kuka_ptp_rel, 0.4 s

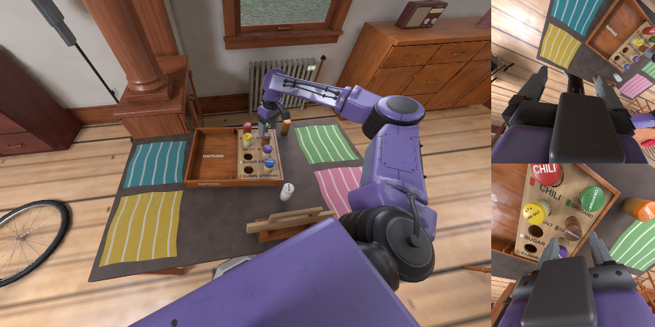R joints 102 57 74 87 -52 -101 45, 557 -342 141, 0 0 -100, 26 -97 0, 60. L joints 144 -3 25 27 59 -163 89, 535 149 541, 0 0 -100, 0 -100 0, 94. Torso joints 735. Base. Head -25 55. Camera 115 -31 640, 52 -24 -82, -42 -91 0

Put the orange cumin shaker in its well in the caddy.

R: PTP_REL {A1 -0.24, A2 0.31, A3 0.01, A4 -3.76, A5 0.38, A6 -0.36, A7 -3.88}
L: PTP_REL {A1 -0.01, A2 -0.04, A3 0.01, A4 -0.04, A5 0.11, A6 -0.11, A7 0.13}
